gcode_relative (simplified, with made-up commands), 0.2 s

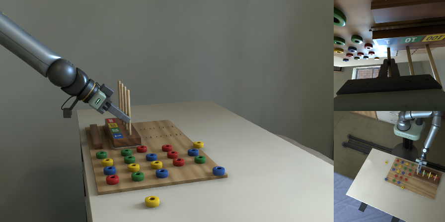R 515 340 92, 76 -1 -65, 1 100 0, 9. Base. Camera 352 -701 371, 26 93 -24, 96 -27 -2

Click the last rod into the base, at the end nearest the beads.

G91 G1 X0.0 Y0.0 Z0.0 A0.0 B0.0 C0.0 S0.0
